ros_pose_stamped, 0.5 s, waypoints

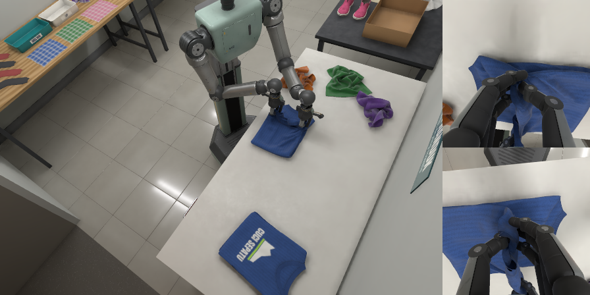R 374 56 896, -3 6 -100, -38 92 7, 2, tips 0 -13 144, 23 -3 144, 0 7 148, -23 -4 143. L 540 130 893, -2 6 -100, 40 -92 -7, 1, tips 0 10 143, 23 9 141, 0 -9 148, -23 1 144. Base. Camera 1219 -637 2266, -51 18 -84, 53 84 -14
right_pose: {position: {x: 0.3742, y: 0.0557, z: 0.8962}, orientation: {x: 0.195, y: -0.980, z: -0.034, w: 0.009}}
right_gripper: {position: 0.0022}
right_thumb: {thumb_x: 0.0000, thumb_y: -0.0132, thumb_z: 0.1444}
right_index: {index_x: 0.0230, index_y: -0.0030, index_z: 0.1436}
right_middle: {middle_x: 0.0000, middle_y: 0.0067, middle_z: 0.1476}
right_ring: {ring_x: -0.0230, ring_y: -0.0036, ring_z: 0.1435}
left_pose: {position: {x: 0.5403, y: 0.1298, z: 0.8927}, orientation: {x: -0.979, y: -0.202, z: 0.005, w: 0.032}}
left_gripper: {position: 0.0014}
left_thumb: {thumb_x: 0.0000, thumb_y: 0.0103, thumb_z: 0.1431}
left_index: {index_x: 0.0230, index_y: 0.0090, index_z: 0.1413}
left_middle: {middle_x: 0.0000, middle_y: -0.0087, middle_z: 0.1481}
left_ring: {ring_x: -0.0230, ring_y: 0.0014, ring_z: 0.1441}
base: {forward: 0.0000, left: 0.0000, turn_left: 0.000}

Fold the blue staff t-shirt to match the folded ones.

right_pose: {position: {x: 0.3744, y: 0.0542, z: 0.8962}, orientation: {x: 0.195, y: -0.980, z: -0.036, w: 0.009}}
right_gripper: {position: 0.0000}
right_thumb: {thumb_x: 0.0000, thumb_y: 0.0104, thumb_z: 0.1317}
right_index: {index_x: 0.0230, index_y: -0.0087, index_z: 0.1401}
right_middle: {middle_x: 0.0000, middle_y: -0.0107, middle_z: 0.1396}
right_ring: {ring_x: -0.0230, ring_y: -0.0095, ring_z: 0.1398}
left_pose: {position: {x: 0.5408, y: 0.1285, z: 0.8928}, orientation: {x: -0.979, y: -0.202, z: 0.005, w: 0.033}}
left_gripper: {position: 0.0000}
left_thumb: {thumb_x: 0.0000, thumb_y: -0.0084, thumb_z: 0.1330}
left_index: {index_x: 0.0230, index_y: 0.0098, index_z: 0.1408}
left_middle: {middle_x: 0.0000, middle_y: 0.0090, middle_z: 0.1403}
left_ring: {ring_x: -0.0230, ring_y: 0.0074, ring_z: 0.1413}
base: {forward: 0.0004, left: -0.0008, turn_left: 0.000}
